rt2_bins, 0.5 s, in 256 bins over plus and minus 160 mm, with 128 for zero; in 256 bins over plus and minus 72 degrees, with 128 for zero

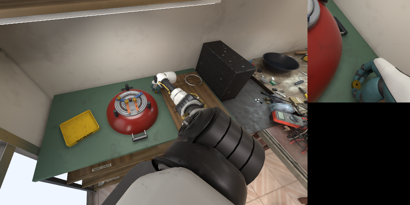R 457 -611 18, 1 0 -100, 98 -20 1, 16, tips 15 32 124, 24 63 125, 6 63 125, -10 43 56, -22 42 51. Base. Head -51 51. Camera 38 -65 732, 40 -49 -78, -78 -63 0

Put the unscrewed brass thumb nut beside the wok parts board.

0 127 128 125 128 128 128 185 126 111 132 129 139 130 127 139 131 128 128 129 128 128 128 128 128 128 128 128
